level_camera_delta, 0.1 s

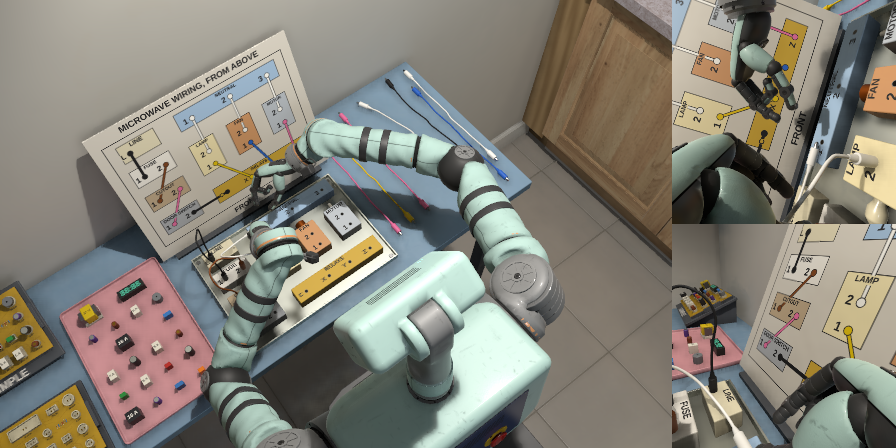R -231 1182 693, -26 76 -60, -94 -6 33, 11, tips 13 23 104, 13 56 106, 6 37 62. L -237 1170 573, -31 95 -8, 30 2 -95, 12, tips 13 -22 104, 13 -58 105, 5 -36 61. Base. Camera 1289, -6 88 47, 100 6 0

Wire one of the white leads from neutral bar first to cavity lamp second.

R500500500500500500501t500500500i500501500m500500500 L495515499500500500501t500502501i500499501m500499501 B500500500
